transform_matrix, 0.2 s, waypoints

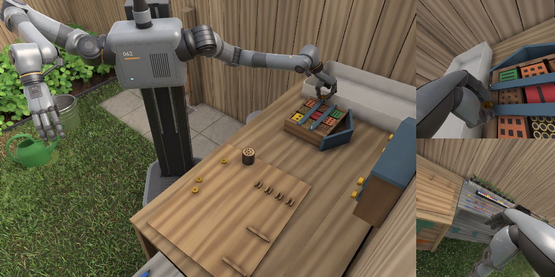R 451 -260 353, 0 1 -100, 94 34 1, 96, tips 17 -13 122, 29 106 123, 6 107 125, -18 107 121. L 58 774 108, 1 -1 -100, -25 -97 0, 16, tips 17 -29 123, 25 -60 124, 6 -62 124, -14 -43 56. Base. Camera 1196 233 946, -73 -1 -68, 3 100 -5
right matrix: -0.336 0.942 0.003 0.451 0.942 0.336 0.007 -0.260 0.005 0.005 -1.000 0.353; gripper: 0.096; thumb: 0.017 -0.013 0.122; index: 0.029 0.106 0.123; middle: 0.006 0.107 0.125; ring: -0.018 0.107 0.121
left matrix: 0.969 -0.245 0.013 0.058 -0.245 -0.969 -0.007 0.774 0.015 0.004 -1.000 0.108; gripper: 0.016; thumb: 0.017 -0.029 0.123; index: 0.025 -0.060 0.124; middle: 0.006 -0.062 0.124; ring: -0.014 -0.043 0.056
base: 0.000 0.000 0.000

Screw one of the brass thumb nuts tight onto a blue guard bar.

left matrix: 0.970 -0.245 0.013 0.058 -0.245 -0.970 -0.009 0.774 0.015 0.006 -1.000 0.106; gripper: 0.001; thumb: 0.019 -0.044 0.119; index: 0.024 -0.052 0.122; middle: 0.006 -0.056 0.121; ring: -0.013 -0.042 0.056
